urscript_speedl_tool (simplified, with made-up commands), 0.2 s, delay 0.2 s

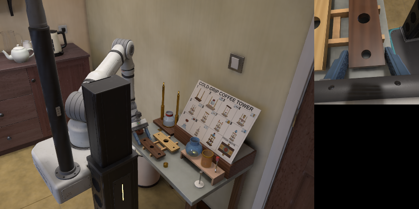R -49 905 1164, 42 68 -60, -82 0 -58, 63. Base. Camera 929, 1 49 87, 100 -3 0

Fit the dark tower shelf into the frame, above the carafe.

speedl(in_tool([0.012, 0.000, -0.011, 0.00, 0.00, 0.00]), a=5)
rq_move(134)
set_base([0.000, 0.000, 0.00])
